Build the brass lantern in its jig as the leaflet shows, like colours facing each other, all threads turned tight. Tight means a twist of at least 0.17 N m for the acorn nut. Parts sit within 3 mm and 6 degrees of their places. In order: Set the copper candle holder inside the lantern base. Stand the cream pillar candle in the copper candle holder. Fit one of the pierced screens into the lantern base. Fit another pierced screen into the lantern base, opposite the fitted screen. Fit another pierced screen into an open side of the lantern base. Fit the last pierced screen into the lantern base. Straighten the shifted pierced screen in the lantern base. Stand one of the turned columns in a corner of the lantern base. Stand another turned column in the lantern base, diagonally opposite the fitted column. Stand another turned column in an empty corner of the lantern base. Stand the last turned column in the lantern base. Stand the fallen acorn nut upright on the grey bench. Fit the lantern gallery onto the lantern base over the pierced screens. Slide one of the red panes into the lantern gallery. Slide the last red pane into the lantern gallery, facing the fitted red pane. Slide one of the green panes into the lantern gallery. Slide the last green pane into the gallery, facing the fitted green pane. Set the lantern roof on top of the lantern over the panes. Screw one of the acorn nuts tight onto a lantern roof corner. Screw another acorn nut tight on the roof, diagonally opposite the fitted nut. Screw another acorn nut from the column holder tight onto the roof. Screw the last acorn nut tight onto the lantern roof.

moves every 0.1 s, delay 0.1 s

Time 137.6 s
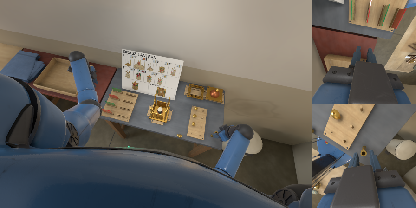C563 R595716306488597521587500550034e554651230 L400693383499600500474500404022e431634309

hold
hold
hold
hold
hold
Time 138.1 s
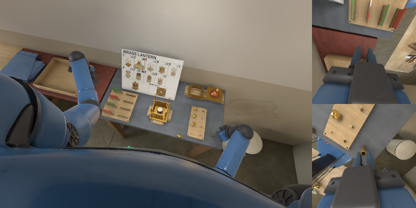C563 R595716306488597521587500550017e554651230 L400693383499600500474500404022e431634309

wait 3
R500490499
R499481500
R493478502
R484476505501499501500
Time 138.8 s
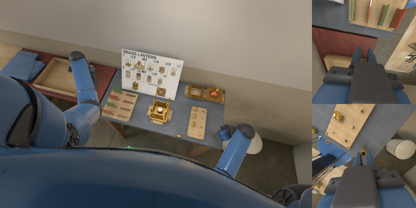C563 R595712306488597521587500550017e553651229 L400693383499600500474500404022e431634309

R473471509
R463467511502500502500
R459466512
R458466513502500502500
